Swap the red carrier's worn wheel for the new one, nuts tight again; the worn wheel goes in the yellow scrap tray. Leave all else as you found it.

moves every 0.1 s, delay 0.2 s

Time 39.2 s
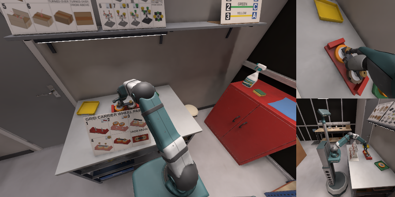C544 R445672399516596476447529580000t533578595i533604623m505540564e496568328

R476499497501496500500i500504499
R482499481500495500500
R497500473500497500500i502500500
R513500473i502497501
R526499483500502500500i500493503
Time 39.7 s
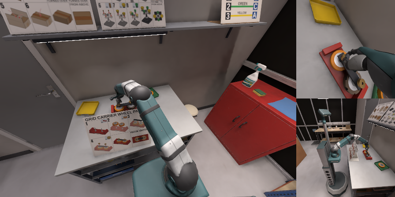C544 R437672402517596476445529578000t533578595i526614620m506540564e493575329

R532499498499505500500
R523500519499505500500i496494502
R508501530500504500500i498498501
R500501522i499500500
hold
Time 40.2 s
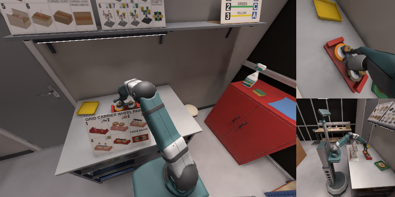C544 R446672399516596475448529580000t533578595i529610621m505540564e497568327

R501499500500500500500
hold
hold
R486500503500498500500
R474500504500497500500
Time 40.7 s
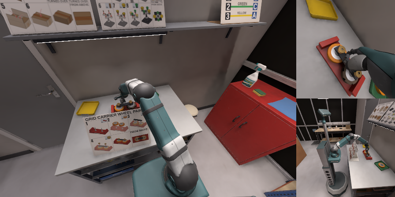C544 R446672404516596475450529581000t533578595i528609621m505540564e497571330

R474501495500496500500
R482500482500496500500i502500500
R498499473500497500500
R513499474i502495502
R524500486500502500500i499494502
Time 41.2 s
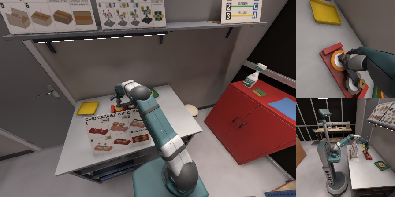C544 R437672402517596476445530578000t533578595i528614620m505540564e493574329

R527500502500504500500i497494503
R519500518500505500500i497497501
R505500527i497499501
R489500524i498502499
R478500513500498500500
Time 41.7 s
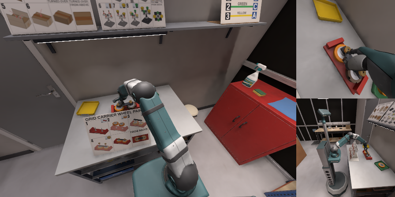C544 R445672398516596476447529580000t533578595i530608622m505540564e497568327

R476500496500496500500i501503499
R482500481500496500500i503502499
R497500473500497500500
R512500473i503496502
R523500485500501500500i500492504
